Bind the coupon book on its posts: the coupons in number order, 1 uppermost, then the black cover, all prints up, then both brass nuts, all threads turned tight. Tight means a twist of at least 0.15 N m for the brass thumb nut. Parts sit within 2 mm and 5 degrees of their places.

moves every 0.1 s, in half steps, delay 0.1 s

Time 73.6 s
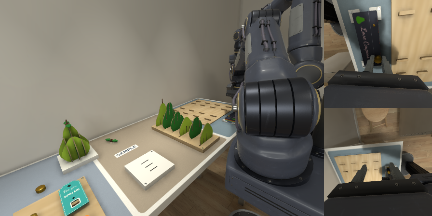C519 R619536479500600500567500426067e637448409 L602581444499600500448500585021e583482379

L498502499500592500500
L500502500500608500500
L500502500500610500500
L500502500498612499500
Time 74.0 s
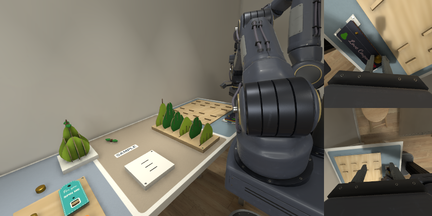C519 R619536479500600500567500426067e637448409 L602581444499600500510500600021e579481381

L500502500498610499500
L500502500500612500500e461510517
L501502498500612500500
L501502498500610500500
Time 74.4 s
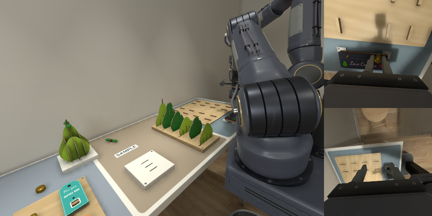C519 R619536479500600500567500426067e637448409 L602581444500600500586500552021e569483385

L501502498500612500500
L503502499500612500500
L503502499500612500500
L503502499500612500500
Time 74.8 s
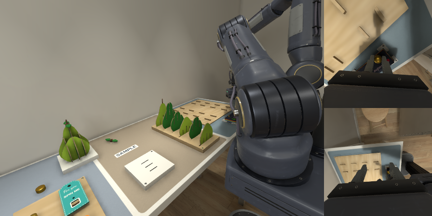C519 R619536479500600500567500426067e637448409 L602581444500600500598500482021e565484386

L501502498500614500500
L501502498500610500500
L501502496500612500500
L501502496500610500500
